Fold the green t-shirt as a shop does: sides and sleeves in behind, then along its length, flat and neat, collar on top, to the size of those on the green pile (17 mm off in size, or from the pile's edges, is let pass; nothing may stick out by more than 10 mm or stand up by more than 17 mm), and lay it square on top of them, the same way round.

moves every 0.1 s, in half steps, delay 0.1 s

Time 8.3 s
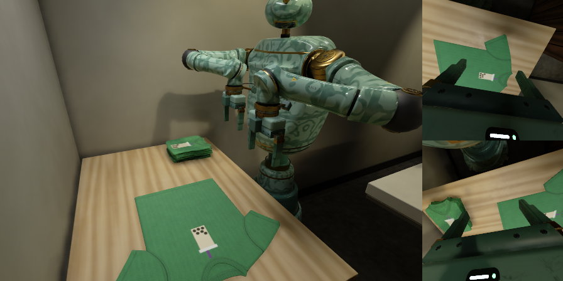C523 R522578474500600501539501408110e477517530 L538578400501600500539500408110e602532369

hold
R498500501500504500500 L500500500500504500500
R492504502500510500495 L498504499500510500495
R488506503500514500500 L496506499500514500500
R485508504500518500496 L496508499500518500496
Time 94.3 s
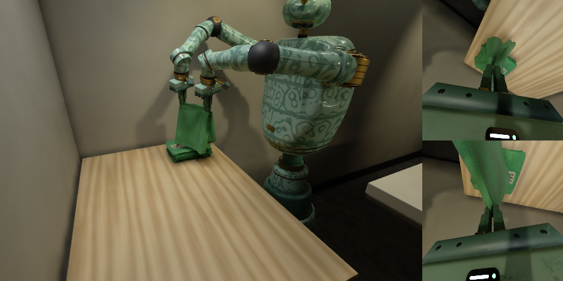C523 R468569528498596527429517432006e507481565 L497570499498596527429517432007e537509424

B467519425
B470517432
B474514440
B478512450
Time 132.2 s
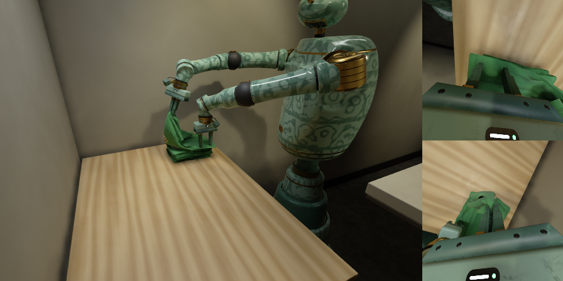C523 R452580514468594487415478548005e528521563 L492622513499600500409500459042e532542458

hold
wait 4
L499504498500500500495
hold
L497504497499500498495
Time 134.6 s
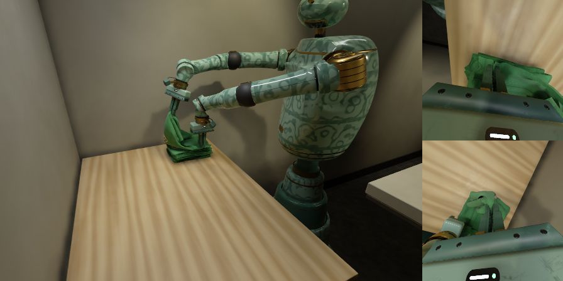C523 R452580514468594487415478548005e528521563 L488622511500600501409501459005e533543460

L499504496498500501490
hold
hold
R500496500 L499494496498506501500
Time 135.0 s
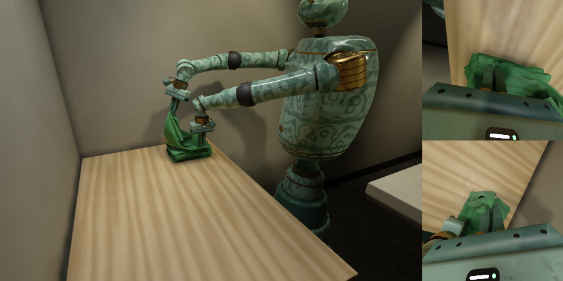C523 R452580514468594487415478548005e528521563 L488622511500600501409500459004e534543460

R500492500499498498500 L500484494499512502500
R500488500 L502476493499516502500
R502484499501498498500 L505472495500518500500
R504482499502496499500 L504468493500518500500
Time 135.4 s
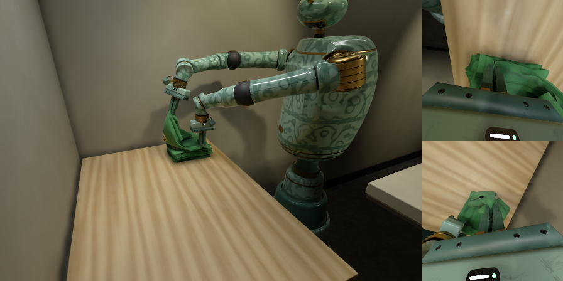C523 R452578514469594487414479547005e528520563 L488619510499600500406499467004e532541457

R504482501502496499500 L506468490498520501500
R504484501501496498500 L505466488498522501500
R504482501503496497500 L507464486499524498500
R504478501503496497500 L506464484499524498500
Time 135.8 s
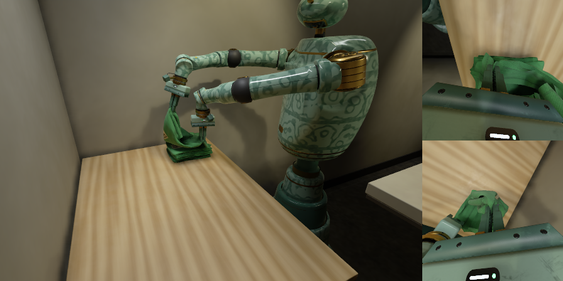C523 R453575514471595487413479544005e528518563 L489612508498600499402498482004e529538452

R506478500503496497500 L506462482498524501500
R509478502501496498500 L505462480498526501500
R509478504503494497500 L504460476498528501500
R509476504503494497500 L506460474498528501500
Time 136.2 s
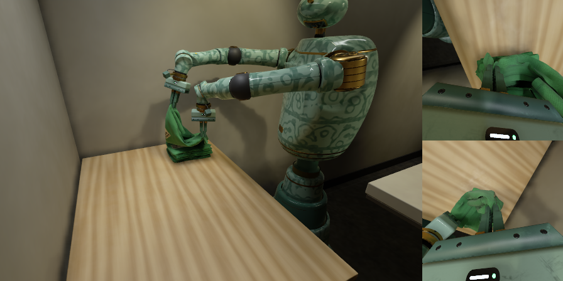C523 R454570515473596489411480540005e528514563 L490603504498600499400498502004e526532443

R511476501503494497500 L507458471498528501500
R513474503503494497500 L507460469498530501500e492470463
R516474504503494497500 L504458466498530501500
R516476504503494497500 L505458464498530501500
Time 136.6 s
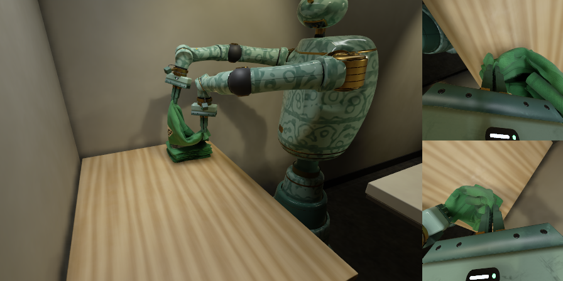C523 R456566515476596490409481536005e529512563 L491596499497600499402497521004e525528437

R517478502503494497500 L505458462498530501500
R517478504503494495500 L502458460498532501500
R520478505503494495500 L502458458498532501500
R520478505503494497500 L501458456496532501500
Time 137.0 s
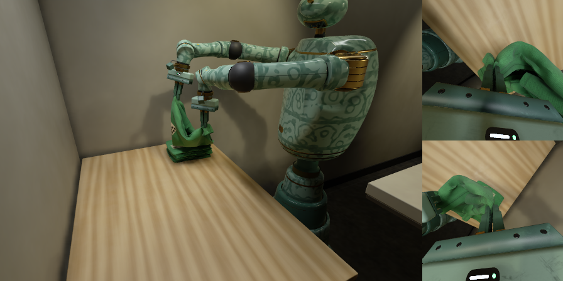C523 R459561516479597491407482532005e529508565 L491587490496600499409497542004e524523428

R522480505505494497500 L501458456496532501500
R522480505505492495500 L499460455498532501500
R522480505503492495500 L498460453498534501500
R524484504503494495500 L496462453498534501500
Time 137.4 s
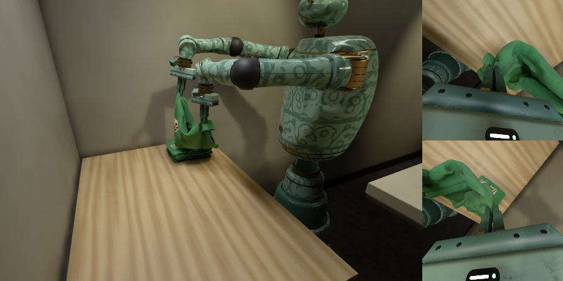C523 R463557517482598493405484527005e530505566 L491579481495600498421497562004e525519418

R524484506503494497500 L496464453498532501500
R524484506503494497500 L494464452498530501500
R524486506503494497500 L494464452498532501500
R524488506505494495500 L492464454498532501500
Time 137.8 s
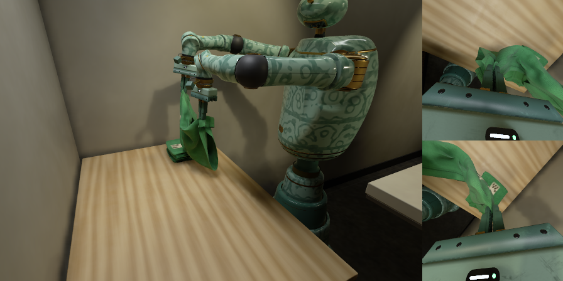C523 R469554519484599495403486521005e532501570 L490570470494600499440497580004e528516407

R524490506505494495500 L491466457496530501500
R524490506503494497500 L491468457496528501500
R524490506503494497500 L489470457498528501500
R524490504503494497500 L488472460498528501500
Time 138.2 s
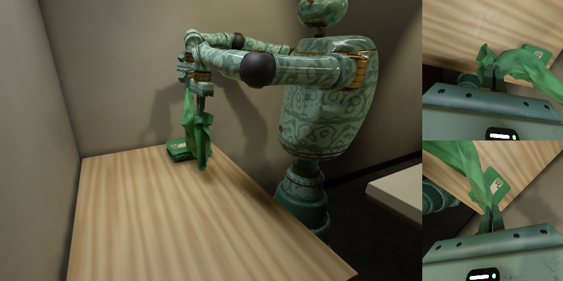C523 R473552520486599497402487517005e533499572 L488564462493600498456498590004e529515402

R522494505503494495500 L486472462498528501500
R522494505501494496500 L485474465498526501500
R520494505501496498500 L485476467499526502500
R517494504501496498500 L486478469499524502500
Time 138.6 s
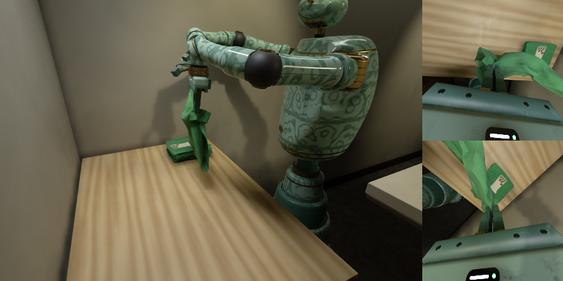C523 R477551521489599498401489513005e534497574 L485559455492600499475499597004e531514398

R517496504503496497500 L486478471498524501500
R517498504503496497500 L485480473498522501500
R516498504501496498500e503504510 L483482475498520501500
R513498503501496498500 L484482477499520502500
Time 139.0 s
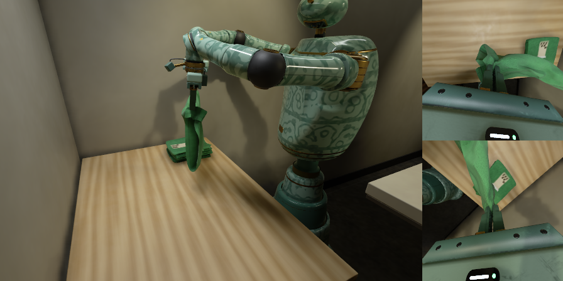C523 R481550522491600499401491510005e535496576 L482555448492600500491500600004e533514395

R511498503 L484484479499520502500
R511498501502498499500 L485484481498518501500
R509498502 L487488483498514501500
L492492492500508500500
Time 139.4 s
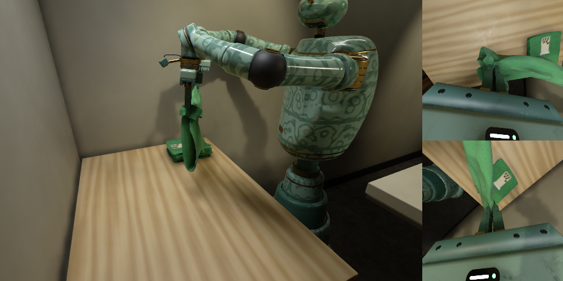C523 R483550522491600500401491508005e535497577 L478552444491600500505500600004e533514395

L497496497500504500500
hold
hold
hold
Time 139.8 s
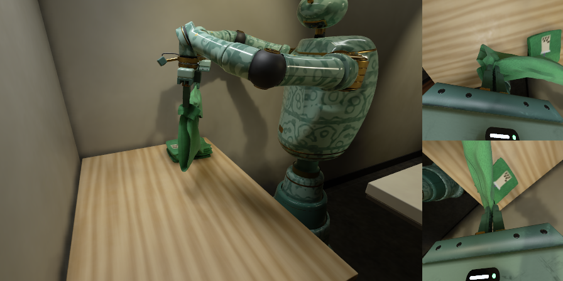C523 R483550522491600500401491508005e535496577 L477551443491600500507500600004e533514395

hold
hold
hold
hold
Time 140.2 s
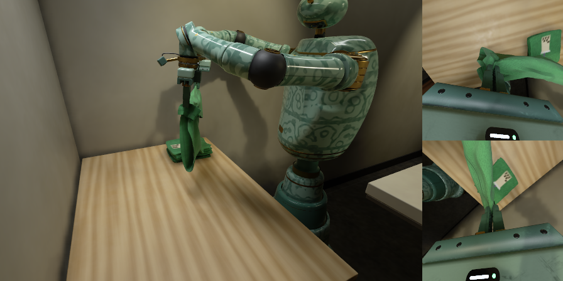C523 R483550522491600500401491508005e535496577 L477551443491600500507500600004e533514395

hold
hold
hold
hold
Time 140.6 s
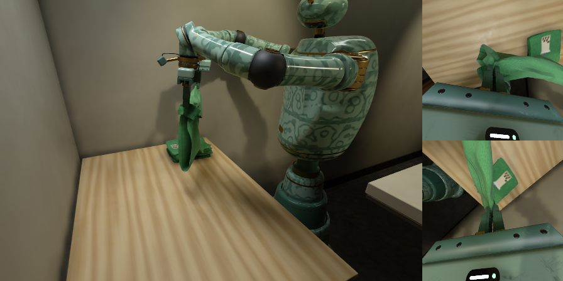C523 R483550522491600500401491508005e535496577 L477551443491600500507500600004e533514395

hold
B499499501
B493497507
B482494516
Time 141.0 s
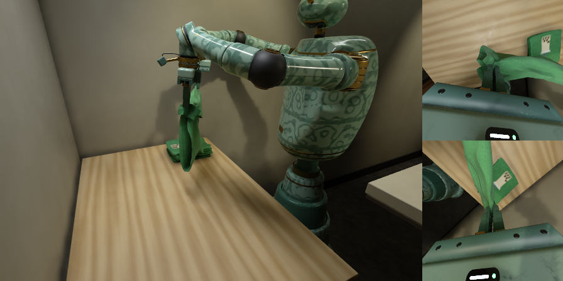C523 R483550522492600500401492508005e535496577 L478551443491600500507500600004e533514395

B471491525
B462487535
L508496500 B453483543
B446479550
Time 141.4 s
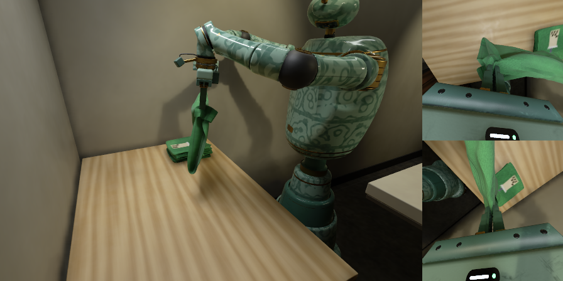C523 R494550515492600499400492500005e541496575 L495551436491600499499500600004e551514393

B440477555
L505496503 B437476558
B435475559
R502498501 B436475558
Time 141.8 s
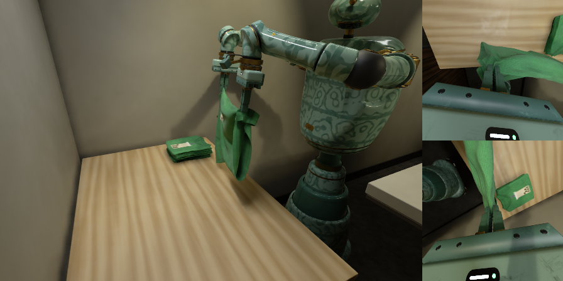C523 R517550505492600498402492484005e552496571 L530551427491600498483500599004e590514393

B439477555
B445480551
B451482545
B459485537
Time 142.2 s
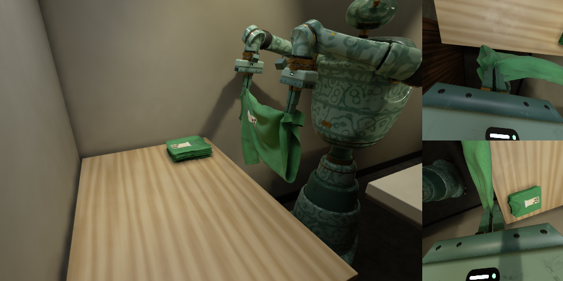C523 R540550499492600497405491469005e565496570 L566551424492600497468500595004e631514400

B469489528
B480493518
hold
hold
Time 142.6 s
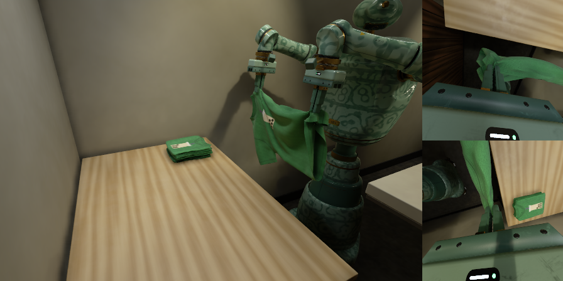C523 R552550498492600496408491462005e572496570 L582551425492600496462500592004e653514406

hold
hold
hold
hold
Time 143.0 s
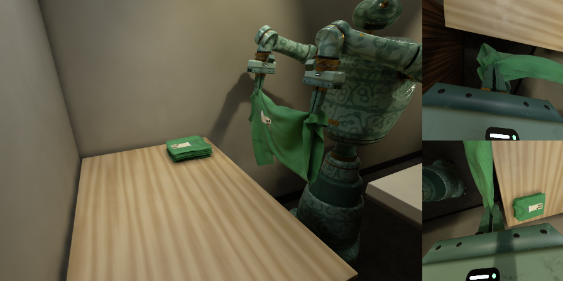C523 R551550498492600496408491462005e573496570 L582551425492600496462501592004e653514407

hold
hold
hold
hold
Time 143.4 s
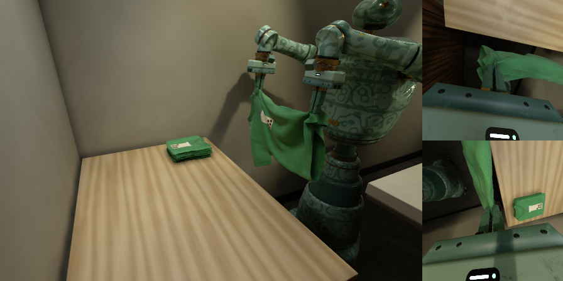C523 R551550497492600496408492462005e573496570 L582551425492600496462500592004e653514406

hold
hold
hold
hold
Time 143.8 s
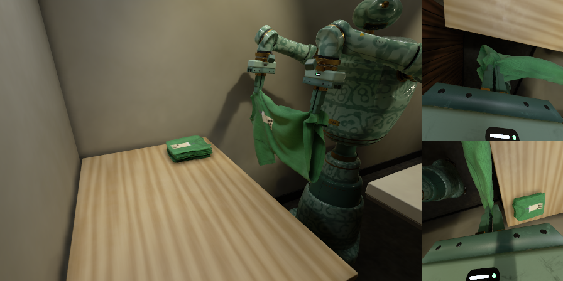C523 R551550497492600496408491462005e573496570 L582551425492600496462500592004e653514406

hold
hold
hold
hold
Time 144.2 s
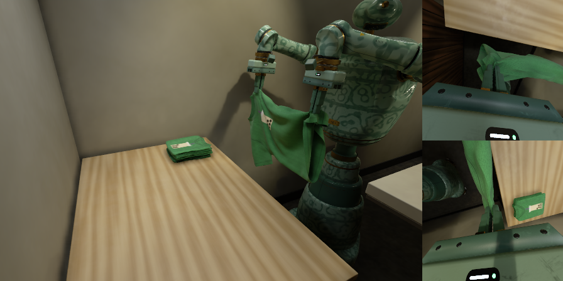C523 R551550497492600496408491462005e573496570 L582551425492600496462500592004e653514406

hold
hold
hold
hold
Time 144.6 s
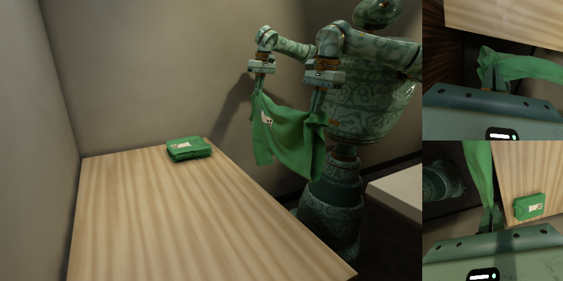C523 R551550497492600496408491462005e573496570 L582551425492600496462500592004e653514406

hold
hold
hold
hold
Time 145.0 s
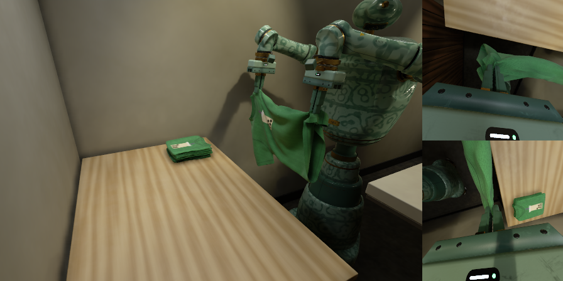C523 R551550497492600496408491462005e573496570 L582551425492600496462500592004e653514406

hold
hold
hold
hold
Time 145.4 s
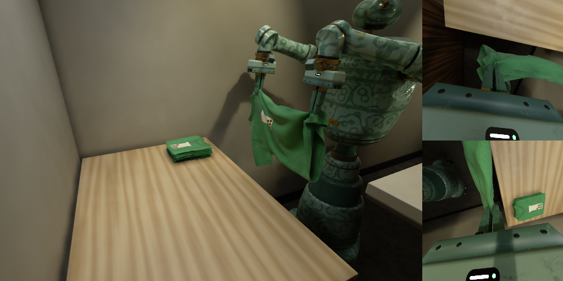C523 R551550497492600496408491462005e573496570 L582551425492600496462500592004e653514406

hold
hold
R501508502 L500510500
R501520502 L500520500
R500532500 L500530500
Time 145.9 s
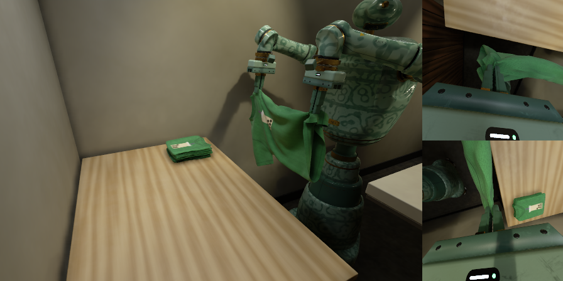C523 R551550498492600496408491462005e573497570 L582552425492600496462500592004e653514406

R500538500501500498500 L500538500
R500544500 L500546500501500498500
R501552502 L499552498
R499558502 L498558499
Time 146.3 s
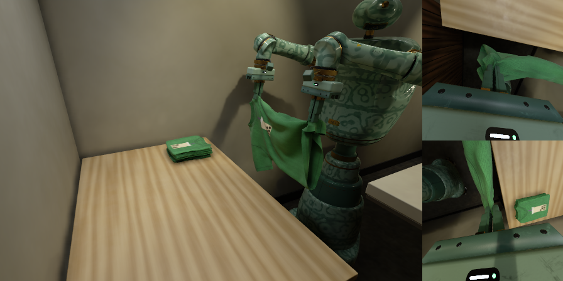C523 R551560497493600497408493462005e571503570 L581561424493600497462500592004e653521406

R499564502499500498500 L498562499499500498500
R498568501501500498500 L498568501501500498500
R498572501501500498500 L496572499
R498574501501500498500 L497574497502500499500
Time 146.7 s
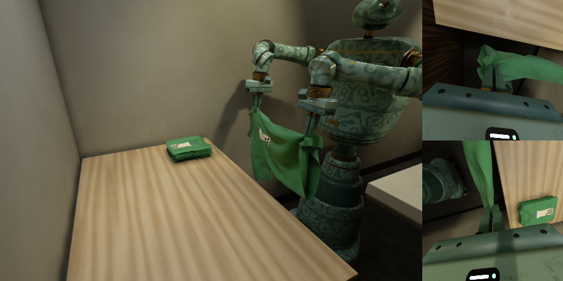C523 R550572498495600497408494462005e570508570 L581573424495600497462501592004e653527407

R499576502 L498574499501500498500
R499576502499502498500 L498576499
R499578502501502498500 L498578501499500498500
R499576502501500498500 L498576499
